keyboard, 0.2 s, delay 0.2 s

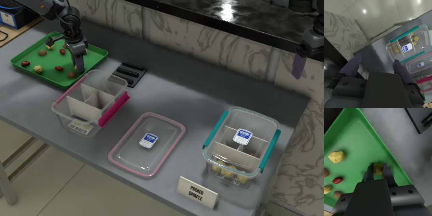R -317 956 1251, 0 100 0, 51 0 -86, 31. L 417 678 879, 0 100 0, -94 0 -34, 94. Base. Camera 1778, 0 69 73, 100 -1 0

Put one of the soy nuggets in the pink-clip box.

R> r9 x4
